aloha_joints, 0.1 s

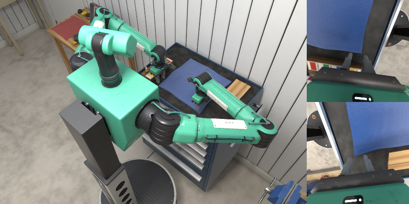R joints 69 45 -87 123 -110 88 -13, 457 -164 1021, 3 0 -100, 100 0 3, 36. L joints 89 39 -109 120 -103 74 -7, 467 143 1022, 3 1 -100, -100 1 -3, 36. Torso joints 795. Base. Camera -299 -613 2175, 41 46 -79, 68 -73 -7
[1.549, 0.688, -1.904, 2.097, -1.801, 1.285, -0.127, 0.33, 1.211, 0.788, -1.521, 2.140, -1.928, 1.529, -0.218, 0.33, 0.795, 0.000, 0.000, 0.000]

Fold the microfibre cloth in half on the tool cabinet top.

[1.508, 0.677, -1.917, 2.076, -1.843, 1.256, -0.122, 0.33, 1.175, 0.779, -1.542, 2.119, -1.974, 1.500, -0.221, 0.33, 0.795, 0.000, 0.000, 0.000]
